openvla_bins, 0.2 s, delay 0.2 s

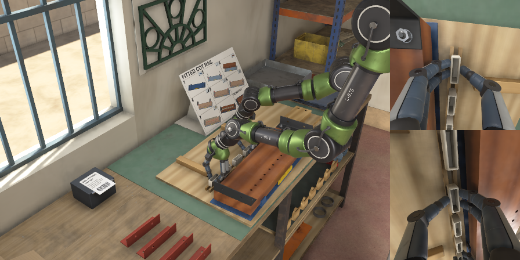R 218 76 1699, 24 90 38, 76 7 -64, 15, tips 0 -18 146, 12 14 147, -12 14 147. L 73 179 1543, -11 91 39, -79 -32 53, 14, tips 0 16 146, 12 -15 147, -12 -14 148. Base. Camera 1033, -2 -84 -54

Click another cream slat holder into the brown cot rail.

128 128 128 128 128 128 0 128 135 122 128 122 124 128 122 124 128 128 128 128 128 128 1 128 118 120 128 137 122 128 137 122 128 128 128
